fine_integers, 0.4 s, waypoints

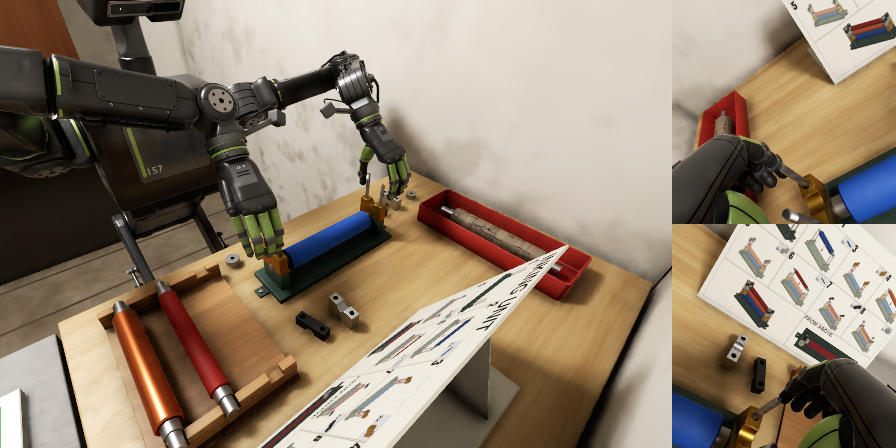R 451 22 954, 1 2 -100, 99 -13 0, 67, tips 15 6 125, 21 87 125, 4 87 125, -12 88 122, -27 89 109. L 450 323 942, -1 -3 -100, -100 -9 1, 68, tips 15 -5 124, 21 -89 125, 4 -88 125, -13 -89 122, -27 -91 109. Base. Camera 867 -193 1321, -59 55 -60, 67 75 3
45139,2245,95383,-23585,-20592,-283,6685,1482,552,12468,2063,8729,12542,398,8745,12513,-1235,8781,12168,-2693,8903,10923,44996,32333,94235,22967,-21057,154,6839,1458,-494,12437,2121,-8863,12543,365,-8802,12529,-1282,-8866,12183,-2708,-9052,10871,0,0,0

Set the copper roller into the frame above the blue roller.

45982,-2744,97861,-25992,-17413,-1681,6010,1487,894,12467,2047,8419,12542,398,8545,12513,-1235,8572,12168,-2703,8770,10934,42317,39520,92111,22897,-21289,25,7318,1494,-222,12439,2121,-9069,12543,363,-9093,12529,-1284,-9162,12184,-2766,-9319,10806,-3,-3,-3
